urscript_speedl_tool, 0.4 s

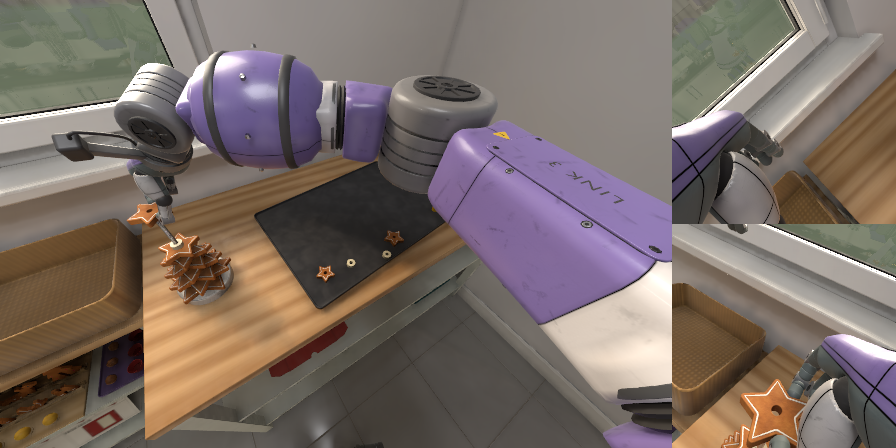R -314 278 286, -20 96 -21, -70 0 71, 22, tips 16 21 107, 17 71 108, 6 45 65, -10 43 58. L -491 162 239, 1 100 0, 29 0 -96, 96, tips 15 12 123, 21 -106 124, 4 -106 125, -13 -107 122. Base. Camera 507, 0 73 68, 100 0 0

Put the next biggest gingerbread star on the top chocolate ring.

speedl(in_tool([-0.010, 0.001, 0.043, -0.01, -0.02, 0.00]), a=5) # right
rq_move(238) # right
set_thumb([0.003, 0.000, 0.000]) # right
set_index([0.000, 0.000, 0.000]) # right
set_middle([0.000, 0.000, 0.000]) # right
set_ring([0.000, 0.000, 0.000]) # right
speedl(in_tool([0.000, 0.000, 0.000, 0.00, 0.00, 0.00]), a=5) # left
rq_move(0) # left
set_thumb([0.000, 0.000, 0.000]) # left
set_index([0.000, 0.000, 0.000]) # left
set_middle([0.000, 0.000, 0.000]) # left
set_ring([0.000, 0.000, 0.000]) # left
set_base([0.000, 0.000, 0.000])
